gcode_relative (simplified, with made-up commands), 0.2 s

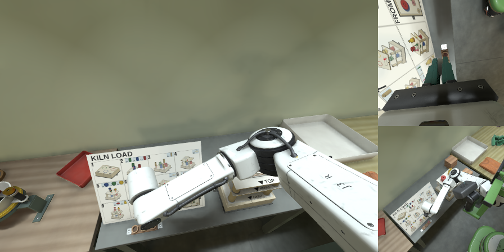R 730 232 891, 0 0 -100, -99 15 0, 12. Base. Camera 522 169 1485, 71 -23 -67, -31 -95 0

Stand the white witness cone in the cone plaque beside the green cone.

G91 G1 X-0.9 Y-44.6 Z18.3 A0.0 B0.0 C0.0 S8.1
